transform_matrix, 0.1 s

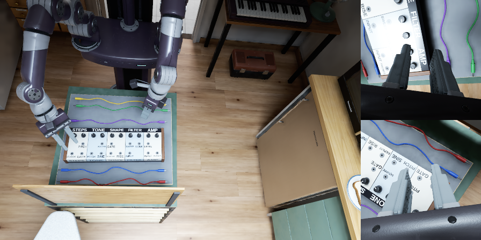R 589 -165 181, 42 40 -81, 68 -74 0, 30. L 446 104 177, 15 -26 -95, -91 33 -23, 30. Base. Camera 925 106 1111, -43 13 -89, 1 99 14
right matrix: 0.601 0.677 0.424 0.589 0.550 -0.736 0.395 -0.165 0.580 -0.004 -0.815 0.181; gripper: 0.030
left matrix: -0.374 -0.915 0.152 0.446 -0.909 0.329 -0.257 0.104 0.185 -0.234 -0.954 0.177; gripper: 0.030
base: 0.000 0.000 0.000

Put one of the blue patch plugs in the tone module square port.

right matrix: 0.600 0.677 0.427 0.589 0.549 -0.736 0.395 -0.165 0.581 -0.002 -0.814 0.181
left matrix: -0.228 -0.955 0.191 0.461 -0.946 0.171 -0.275 0.109 0.230 -0.243 -0.943 0.176
